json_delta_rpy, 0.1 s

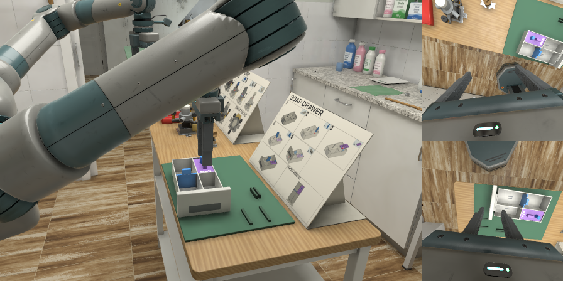R 522 -136 191, 0 0 -100, 42 91 0, 50. L 572 278 303, 0 0 -100, 0 -100 0, 128. Camera 64 -763 565, 56 73 -39, 80 -60 1

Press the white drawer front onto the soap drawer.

{"done": true}
